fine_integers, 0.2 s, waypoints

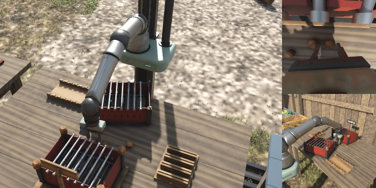R 738 71 39, 0 0 -100, 13 -99 0, 50. Base. Camera 1508 587 1189, -69 -26 -68, -38 93 3
73802,7056,3939,-31327,-2077,25,5000,0,0,0

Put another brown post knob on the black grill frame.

73800,7056,2339,-31329,-2074,12,4999,2,21,0
